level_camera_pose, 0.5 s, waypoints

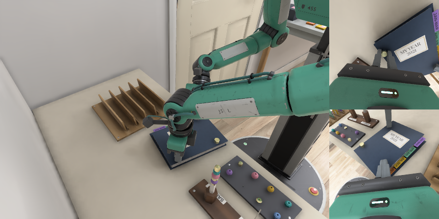R 110 576 592, -16 56 -81, -98 0 20, 0. L 34 574 416, 0 100 1, 29 -1 96, 17. Base. Camera 617, -1 67 74, 100 2 0
R527644398484556419402500520000 L509644354500600501529499596017 B500500500

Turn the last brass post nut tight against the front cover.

R528645398485557419402501519000 L508644354500600501529499596027 B499501500
